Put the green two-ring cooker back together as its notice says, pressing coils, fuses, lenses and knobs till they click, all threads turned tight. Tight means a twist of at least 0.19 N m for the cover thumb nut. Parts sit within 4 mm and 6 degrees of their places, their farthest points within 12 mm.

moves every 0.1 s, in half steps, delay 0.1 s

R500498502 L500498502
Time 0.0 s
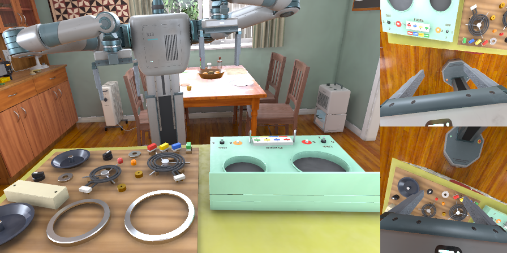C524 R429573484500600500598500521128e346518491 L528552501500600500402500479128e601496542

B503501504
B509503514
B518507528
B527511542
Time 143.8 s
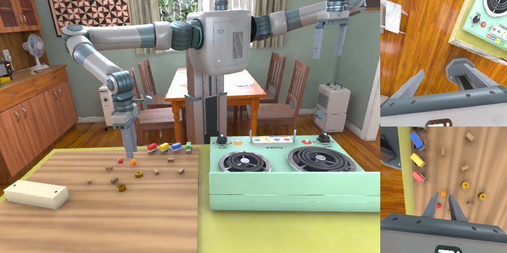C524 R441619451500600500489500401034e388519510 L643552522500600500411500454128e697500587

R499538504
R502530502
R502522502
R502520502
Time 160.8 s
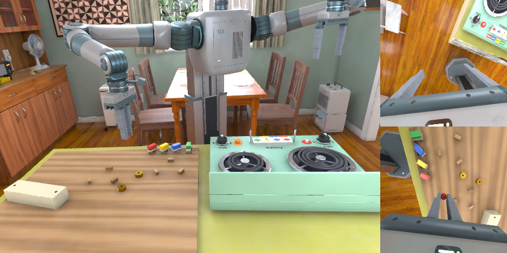C524 R442599455500600500468500405019e386518516 L643552522500600500411500454128e697500587

R630470502
R632480500500504500500
R634488500
R634494500500504498500
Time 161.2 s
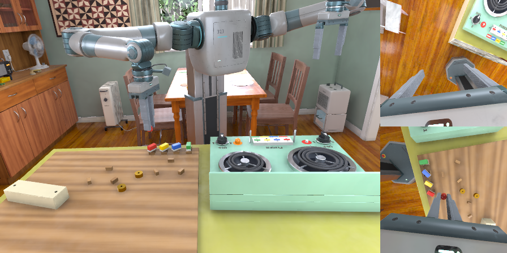C524 R465594455499600500466499406019e394523497 L643552522500600500411500454128e697500587

R634498502500504498500e581528381
R634498502500504498500e593522383
R634496500500504500500
R634498500500504500500
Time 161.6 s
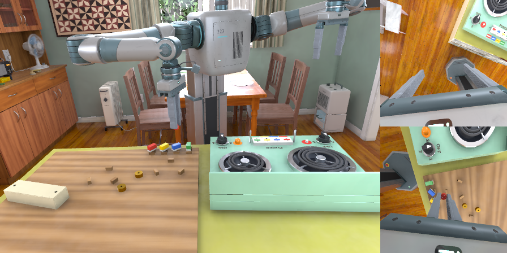C524 R488594455500600500463500407019e410527477 L643551522500600500411500454128e697500587

R634498500500506498500
R634498500
R634498500498504498500
R634498502498504500500e634512421
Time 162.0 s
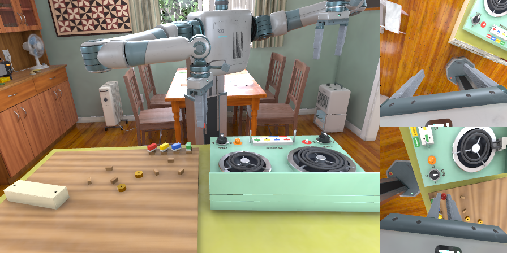C524 R512594454500600501461501408019e431531460 L644552522500600500411500454128e697500587

R634498500498506500500
R634498500
R632498500500504498500
R632498500500504498500
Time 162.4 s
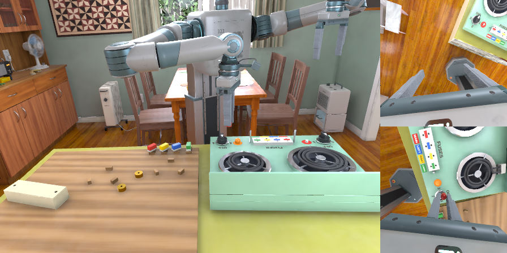C524 R536594454500600500458500409019e455533449 L644552522500600500411500454128e697500587

R632498500500504498500
R632498500498504498500e635502476
R632498500498504498500e637496483
R632498500498504498500e636496490
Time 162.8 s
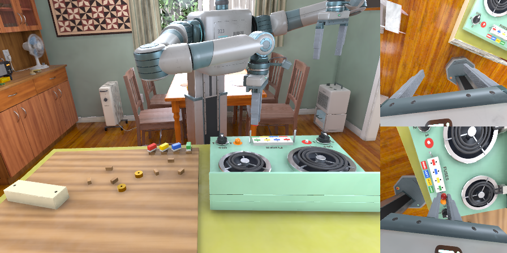C524 R560594454500600501456501410019e478534444 L644552522500600500411500454128e697500587

R632498500
R632500500498504498500
R628512499
R620526500
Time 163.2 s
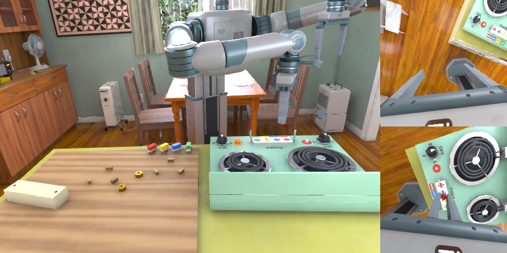C524 R583594454500600501454501411019e502534445 L644552523500600500411500454128e697500587

R598548500498502500500
R571562499
R539562499
R516546499
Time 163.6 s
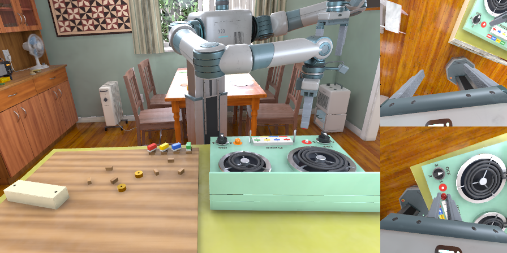C524 R600603454499600501453500412019e516538448 L644552523500600500411500454128e697500587

R502526500
R498512502500500498500
hold
hold
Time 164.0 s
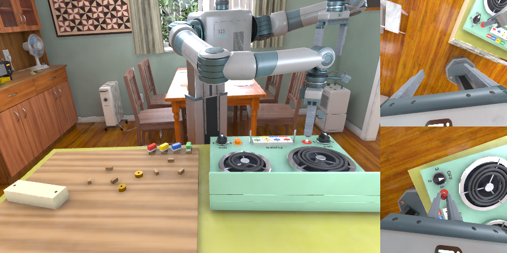C524 R602608454500600500452500412019e516541449 L644552523500600500411500454128e697500587

hold
hold
hold
R494498501
R492498501
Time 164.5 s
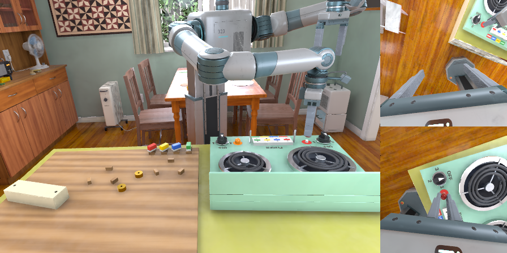C524 R602608454500600500452500412019e516541449 L644552523500600500411500454128e697500587

hold
hold
hold
R498506500
R498516500
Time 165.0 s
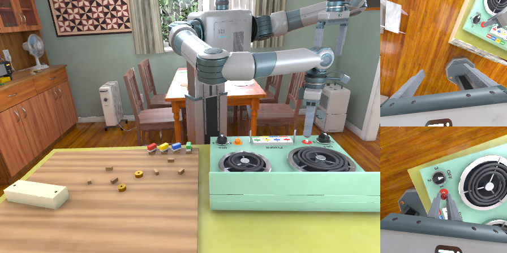C524 R601608454500600500452500412019e516541449 L644552523500600500411500454128e697500587

R498522502
R498520502
R498518502
R498516502
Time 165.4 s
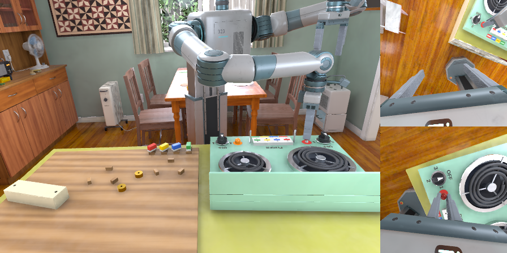C524 R601611454500600500452500412019e516543449 L644552523500600500411500454128e697500587

R498522502
R498524502
R496522501
hold
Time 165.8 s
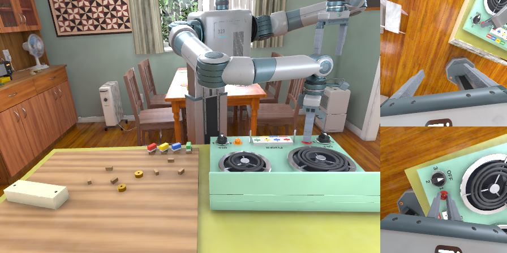C524 R601613454500600500452500412019e516544449 L644551523500600500411500454128e697500587

R496522501
hold
hold
R496528501
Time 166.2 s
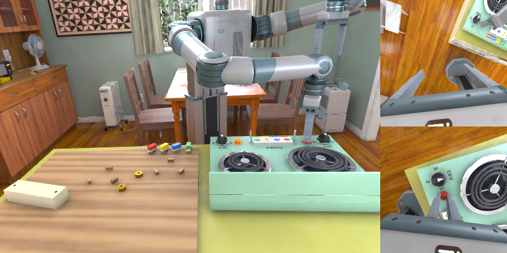C524 R601614454501600500453500412019e516544449 L644552523500600500411500454128e697500587

R496534501
R496540501
R496540501
hold
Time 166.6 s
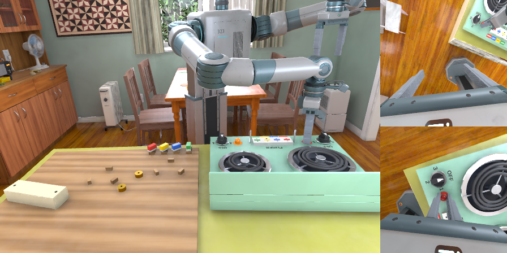C524 R602616454500600500453500412019e517545450 L644552523500600500411500454128e697500587

hold
hold
hold
R496502501500500500515
R496478501
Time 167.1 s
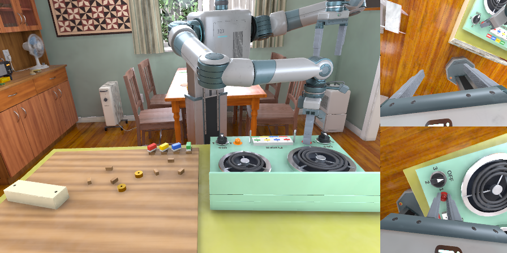C524 R602616454500600500453500412019e517545450 L644552523500600500411500454128e697500587

R497472506
R497472506
hold
hold
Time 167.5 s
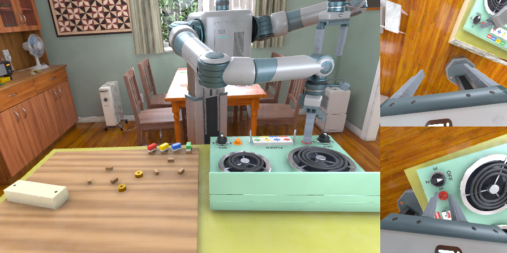C524 R601612454500600500453500412034e516543449 L644552522500600500411500454128e697500587

hold
hold
hold
hold
